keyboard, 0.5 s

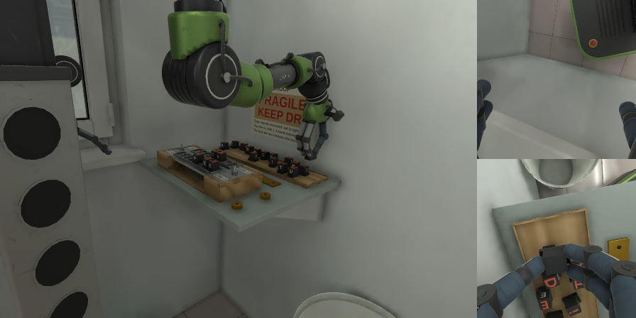R 222 215 763, -3 100 -2, -81 -4 -59, 19, tips 0 -19 145, 12 16 147, -12 17 147. L -418 257 696, 24 94 25, -66 34 -67, 126, tips 0 75 145, 12 -74 147, -12 -74 147. Base. Camera 309, 1 31 95, 100 -4 0

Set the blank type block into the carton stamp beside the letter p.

R> a112 r15 s2 q2 x15
